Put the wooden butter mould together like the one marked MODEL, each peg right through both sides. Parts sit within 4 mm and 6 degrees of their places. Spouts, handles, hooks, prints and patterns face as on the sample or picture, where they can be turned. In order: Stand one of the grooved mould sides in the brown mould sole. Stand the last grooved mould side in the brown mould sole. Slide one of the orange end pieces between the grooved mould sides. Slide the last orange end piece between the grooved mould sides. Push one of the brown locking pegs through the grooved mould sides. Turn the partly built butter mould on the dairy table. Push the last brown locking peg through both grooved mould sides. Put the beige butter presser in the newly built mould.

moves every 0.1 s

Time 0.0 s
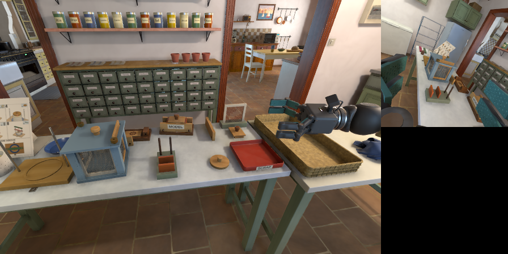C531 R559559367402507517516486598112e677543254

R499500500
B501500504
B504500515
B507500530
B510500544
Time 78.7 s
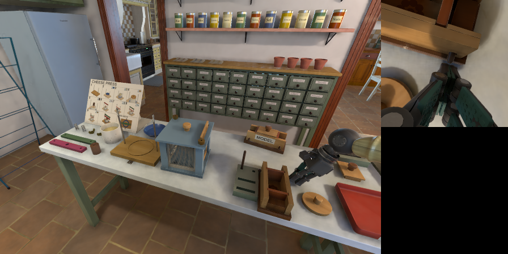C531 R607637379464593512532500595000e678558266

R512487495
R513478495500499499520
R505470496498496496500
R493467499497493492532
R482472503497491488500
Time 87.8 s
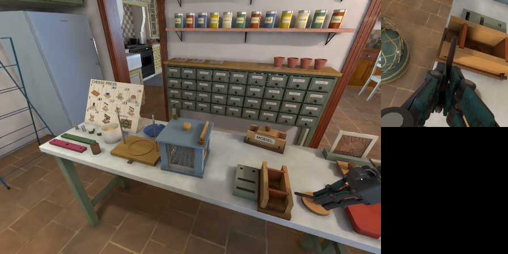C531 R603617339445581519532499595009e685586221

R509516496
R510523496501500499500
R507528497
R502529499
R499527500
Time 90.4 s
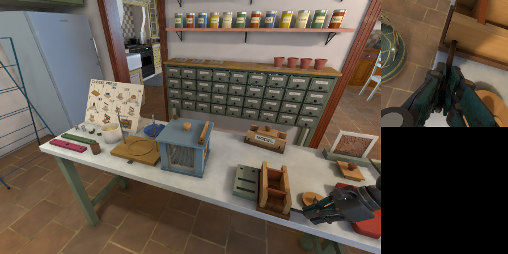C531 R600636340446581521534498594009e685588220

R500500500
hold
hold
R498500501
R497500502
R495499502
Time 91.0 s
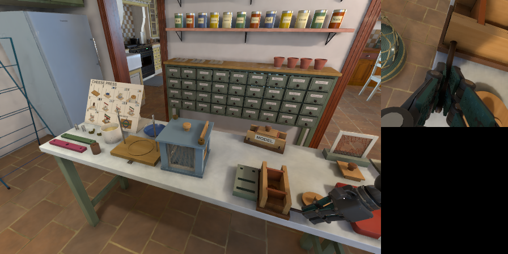C531 R599636340446581521534498594009e685587220

R493499502
R491499503
R490500504
R489500504
R488499504
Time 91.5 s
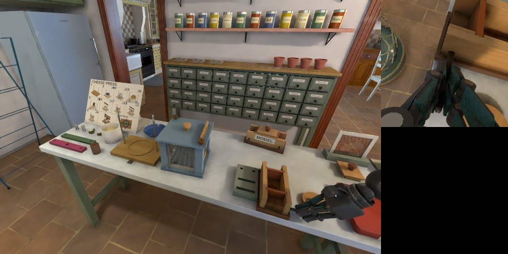C531 R594636342446581521534498594009e685583225

R488499504
R490499503
R494500502
hold
hold
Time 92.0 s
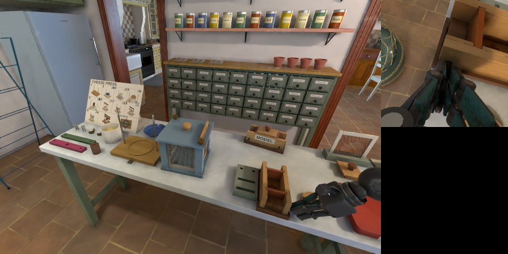C531 R591636343446581522534498594009e685579229

R500499499
R500499499500500500511
hold
hold
hold
R500500500
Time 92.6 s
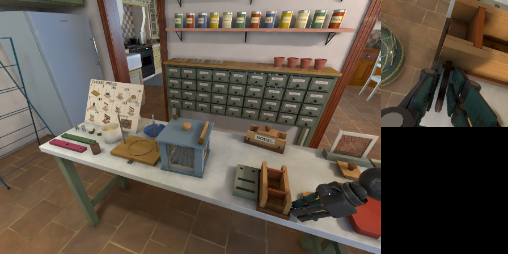C531 R591636343446581522534498594020e685580229

R503500499499500499500
R508501497498500497500
R517501493497500493500
R525502490496500490500
R528502489496500489500
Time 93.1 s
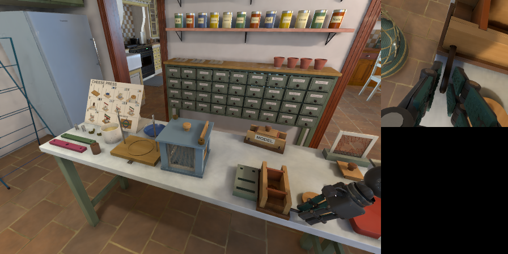C531 R598636340453587518534499594020e685582226

R528502490496500489500
R521501493496500491500
R512501495497500494500
R505500498
hold
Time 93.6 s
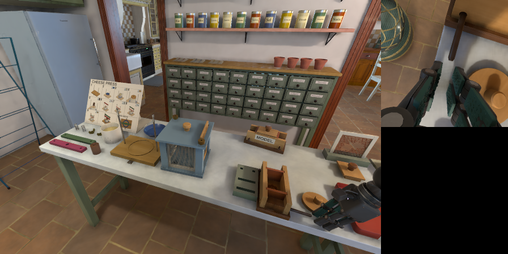C531 R608637337465593514534499594020e685584223

hold
R499500500500500500481
hold
hold
hold
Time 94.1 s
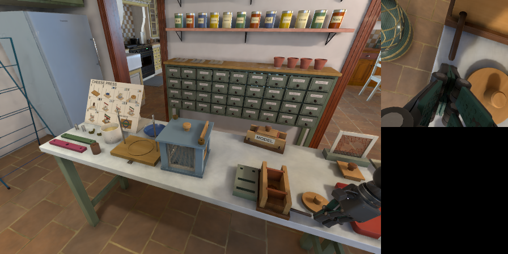C531 R608637337465593514534499594000e685584223

hold
R498499501
R495500502
R493500503
R492500503
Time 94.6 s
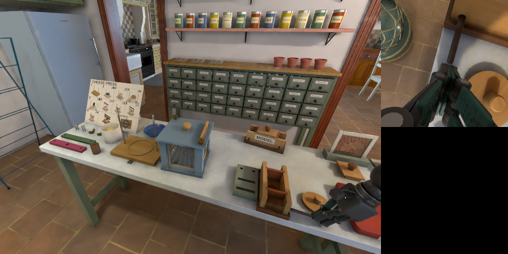C531 R606637338465593514534499594000e685583225

R491499503
R491499503
R492500503
R494500502
R496500501
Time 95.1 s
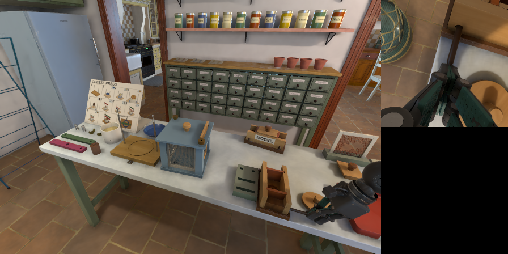C531 R603637339465593514534499594000e685579229

hold
hold
R496499501
R493499502
R491500503
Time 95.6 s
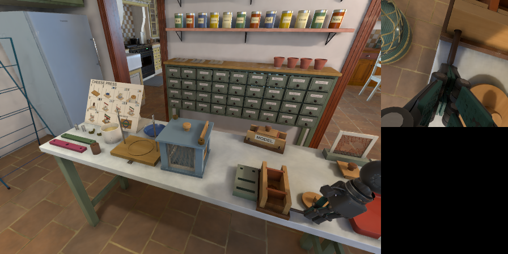C531 R601637340465593514534499594000e685577230

R490500504
R489499504
R489499504
R490499503
R491500503
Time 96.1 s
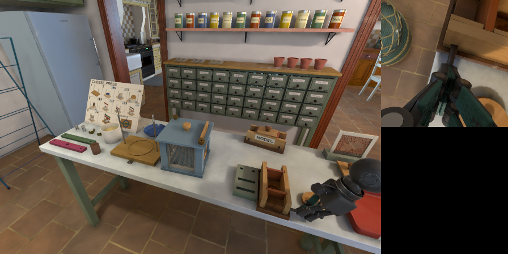C531 R596637342465593514534499594000e685572236

R492500503
R494499503
hold
hold
R499500500
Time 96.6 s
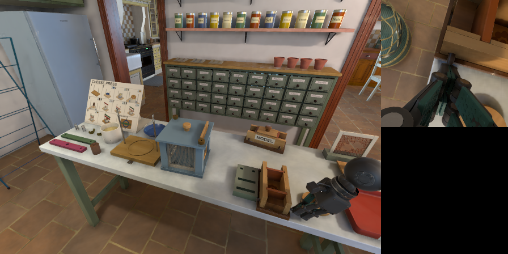C531 R593637343465593514534499594000e684570239

R499500500
R500499499
R504498498
R509496496
R513486495
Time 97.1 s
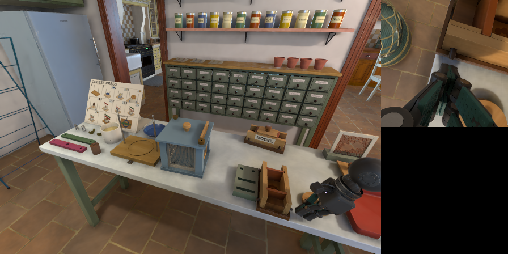C531 R596636341465593514534499594000e685572236

R516475496500501500540
R521474504500507500540
R524480513500513500540
R526486518500517501540
R527489521500519501520
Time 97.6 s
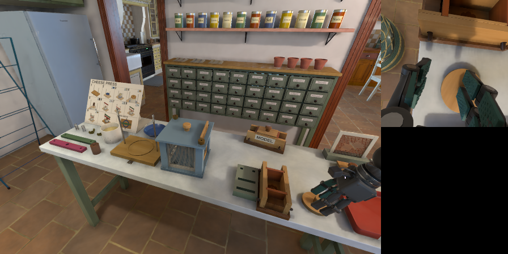C531 R608625347467592521553499585063e685576229

R527491521501519501500
R527493521501519501500
R528495520501519501500
R528496520502519500500
R527497520502519500500
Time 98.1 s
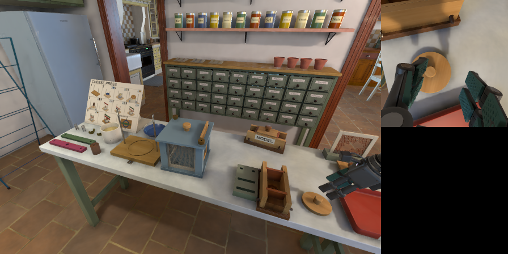C531 R624621359475591534580499561063e685577229

R527497521502519500500
R527497521502519500500
R528497521502519500500
R527498520502519500500
R527498520502519500500
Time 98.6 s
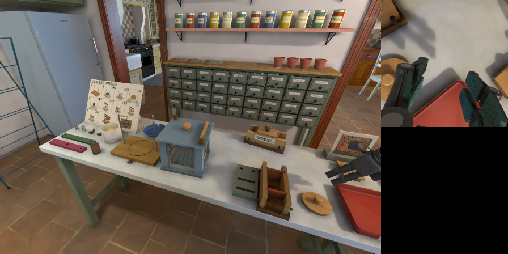C531 R639620370488589543596500528063e685574231

R527497521502519500500
R527497521502519500500
R527497520502519499500
R528497520502519499500
R527497520502519499500
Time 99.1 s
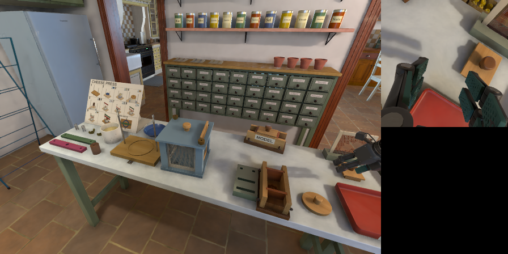C531 R655619382503588548600500493063e684568237

R528497520502519499500
R528497520502519499500e497489518
R527497520501519499500
R527498519501519499500
R526497519502519498500
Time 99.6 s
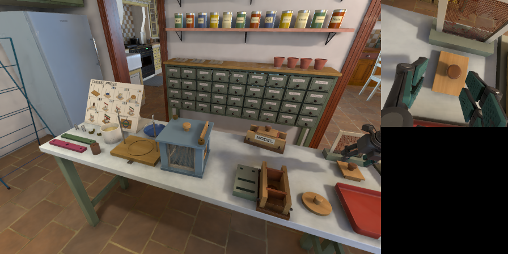C531 R668618392519587546592500461063e682560248

R523497517502516498500
R518497514501513498500
R512499509501509499500
R507499505501506499500
R503498502
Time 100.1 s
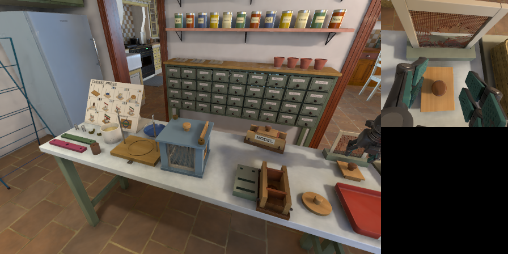C531 R678617399531585542581500441063e679555256

hold
hold
hold
R500504500
R500509500500500500497
R500515500
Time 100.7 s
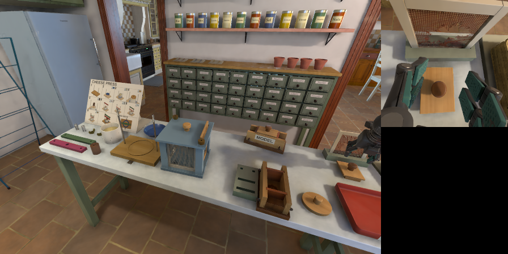C531 R678618399531585542581500441063e679555257

R500519500499499500489
R500520500
R499518501500500500496
R499514500
R499510499
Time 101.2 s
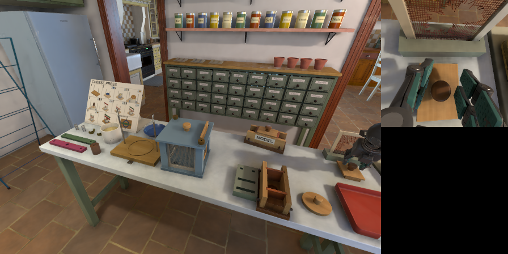C531 R678629400531586542581499442046e679557259

hold
R499501500
hold
R499499500500500500477
hold
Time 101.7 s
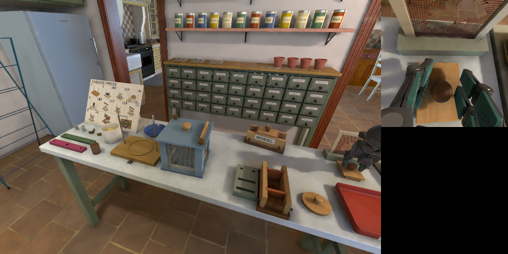C531 R678630400530586542581500442043e679557259

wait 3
R499499500500500500492
hold
hold
R499494500
R499488499
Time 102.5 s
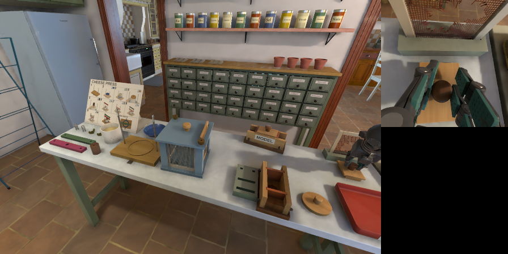C531 R678629399530586542581500442030e679557259

R495481498
R489475497
R476477494
R463482491
R454485488
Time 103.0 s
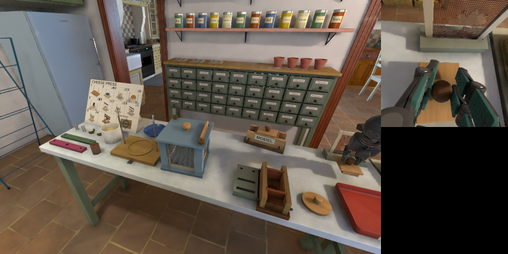C531 R666619396531585542581500442030e679555256

R449484487
R449485486500499500500
R449485487e497492504
R448485486e496491507
R448485486
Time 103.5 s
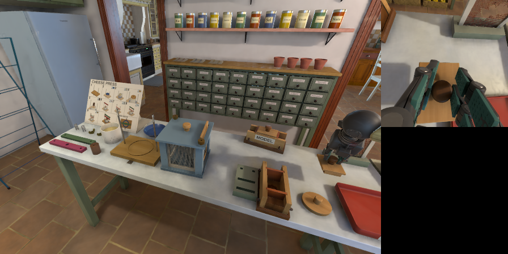C531 R639611388531585543582500442030e678550257

R449485487
R449485487
R448485487
R448487486
R447490486
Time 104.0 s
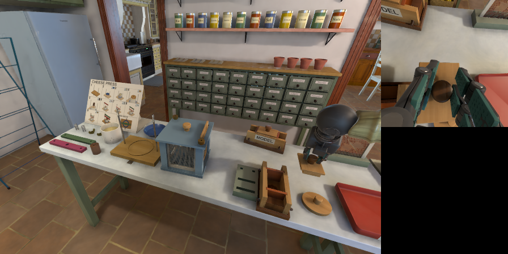C531 R611604380531585543582500442030e673540265

R448494486499499501500
R448500487e484483525
R450506487
R456510488
R463508490
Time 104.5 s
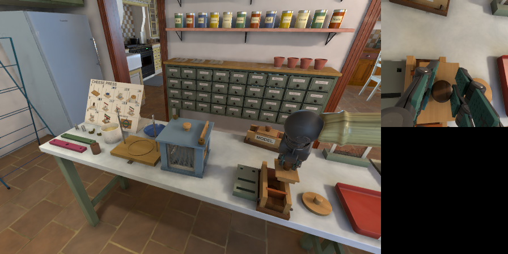C531 R585606372530585543582500443030e664530277

R475505493
R485504496
R494502499
R498500500
hold
hold
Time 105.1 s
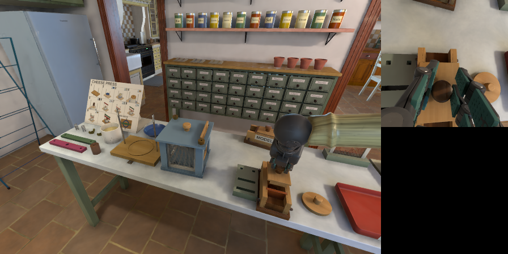C531 R580608371529586542582500443030e660527283

R499502500501500500500
R499505499
R499508499501500499500
R499508499501500499500
R499508499
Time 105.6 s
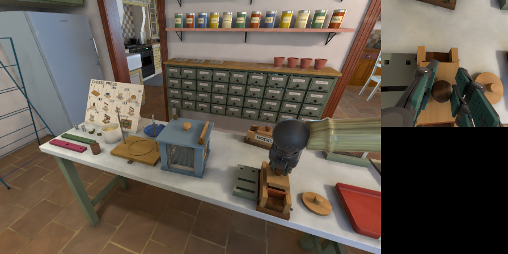C531 R580611371530585544582500443030e660528284

R499507499
R499507500
R499507500
R499505499
R500503499
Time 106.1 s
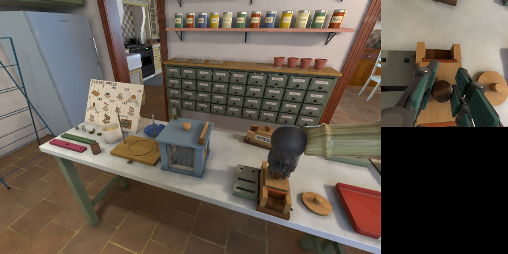C531 R579615370530585544582500443030e660529285

R500502500
hold
R499500500501500500500
hold
R500501500501500500520
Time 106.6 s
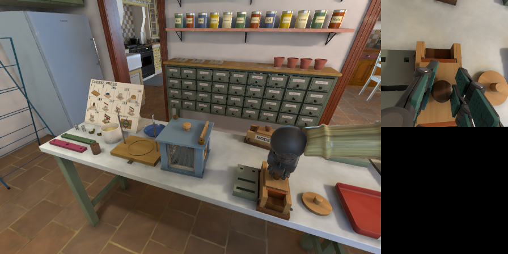C531 R579615370530585544582500443030e660529285

hold
hold
hold
hold
hold
hold
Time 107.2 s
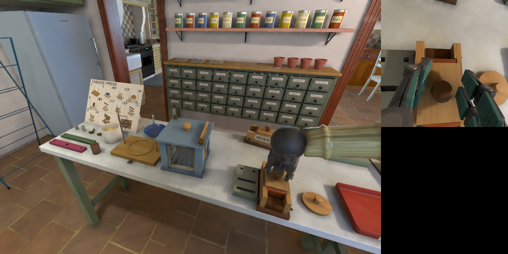C531 R580616370530585544582501443051e660529285

R499499500
R499498500
R499494500
R500489500
R500479500500500500503
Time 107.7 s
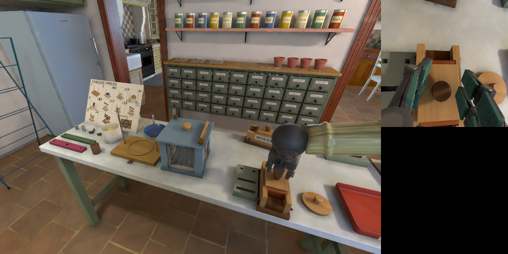C531 R580612370530585544582501443051e660528284

R499469497500500500510
R497462487e503490483
R495460477e504490479
R495464476e503490480
R495471480e502491483
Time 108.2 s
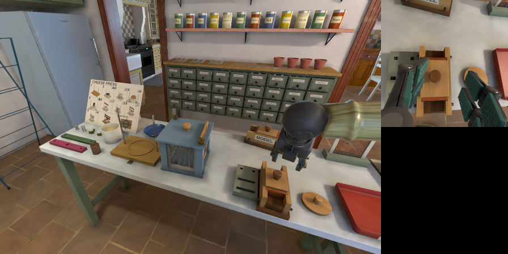C531 R578593361530584545582501443061e662523275

R497480486e501494488
R498488492
R499494496
hold
hold
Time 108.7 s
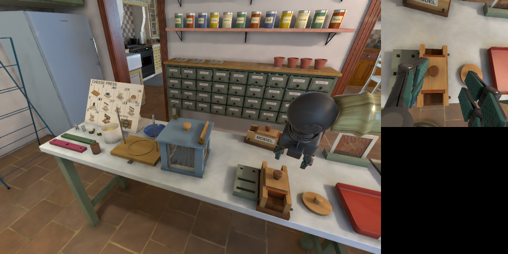C531 R577588358530584544582501443061e662521271

hold
hold
hold
hold
hold
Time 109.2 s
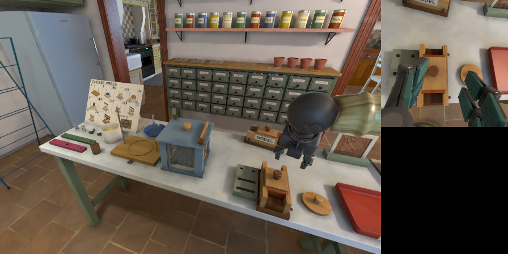C531 R577588358530584544582501443061e662521271

done
